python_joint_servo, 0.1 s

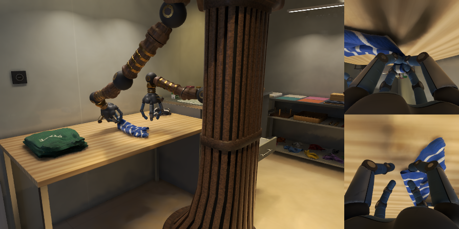R joints -68 14 51 100 -12 -108 -31, 556 -20 909, 1 0 -100, 70 71 0, 59, tips 0 -40 179, 39 0 179, 0 39 179, -39 0 179. L joints 21 41 -45 42 75 -66 -133, 812 97 863, 13 -69 -71, 60 62 -50, 1, tips 0 12 175, 9 2 173, 2 -9 174, -10 3 174. Torso joints 549. Base. Camera -752 1102 1319, 68 -70 -22, -71 -70 0
right.servo_j([-1.192, 0.246, 0.892, 1.748, -0.206, -1.886, -0.545])
right.gripper.move(0.059)
right.move_thumb(0.000, -0.040, 0.179)
right.move_index(0.039, 0.000, 0.179)
right.move_middle(0.000, 0.039, 0.179)
right.move_ring(-0.039, 0.000, 0.179)
left.servo_j([0.371, 0.712, -0.789, 0.732, 1.317, -1.160, -2.318])
left.gripper.move(0.001)
left.move_thumb(0.000, 0.012, 0.175)
left.move_index(0.009, 0.002, 0.173)
left.move_middle(0.002, -0.009, 0.174)
left.move_ring(-0.010, 0.003, 0.174)
torso.move(0.549)
base.move(0.000, 0.000, 0.000)

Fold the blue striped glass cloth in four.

right.servo_j([-1.160, 0.300, 0.873, 1.677, -0.245, -1.849, -0.554])
left.gripper.move(0.000)
left.move_thumb(0.000, -0.010, 0.158)
left.move_index(-0.022, 0.000, 0.147)
left.move_middle(0.000, 0.024, 0.146)
left.move_ring(0.023, 0.000, 0.146)
